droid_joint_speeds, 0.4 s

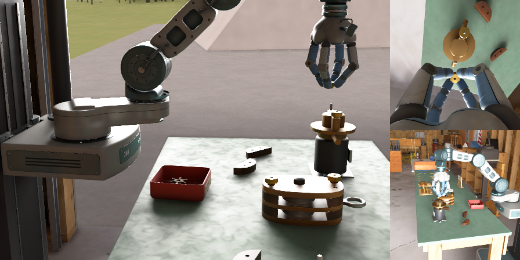R joints -26 23 38 52 -44 90 -107, 663 150 219, 0 0 -100, -90 43 0, 17, tips 0 -18 155, 18 0 156, 0 18 156, -18 0 156. Torso joints 570. Base. Camera 550 -1211 449, -16 95 -26, 99 17 0

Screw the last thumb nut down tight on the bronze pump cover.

[-0.02, 0.13, 0.09, -0.09, -0.19, 0.01, -0.13, 0.98, 0.000, 0.000, 0.000, 0.000, 0.000, 0.000, 0.000, 0.000, 0.000, 0.000, 0.000, 0.000, -0.003, 0.000, 0.000, 0.000]
